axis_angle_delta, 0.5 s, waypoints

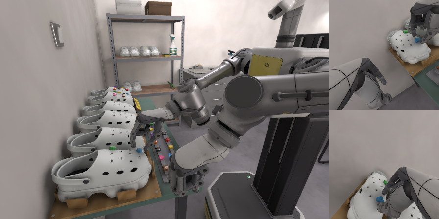R 652 285 116, 38 24 -89, 90 12 41, 12, tips 15 31 134, 16 71 135, 7 46 73, -11 46 65. L 527 450 108, 1 1 -100, -97 -23 -1, 15, tips 15 -29 135, 17 -72 135, 7 -47 81, -11 -44 71. Camera 586 733 430, -3 -92 -39, -100 3 -1

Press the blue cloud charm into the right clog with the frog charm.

right position: 1.3 -0.4 2.0; rotation: 0.29 -0.95 -0.08 5.9; gripper: 1.2; thumb: 0.0 -0.1 0.0; index: 0.0 0.0 0.0; middle: 0.0 0.0 0.6; ring: 0.0 -0.2 0.6
left position: 0.0 -0.1 0.0; rotation: -0.62 -0.17 -0.77 0.6; gripper: 1.4; thumb: 0.0 0.0 0.0; index: 0.0 0.0 0.0; middle: 0.0 0.0 0.0; ring: 0.0 0.1 0.0
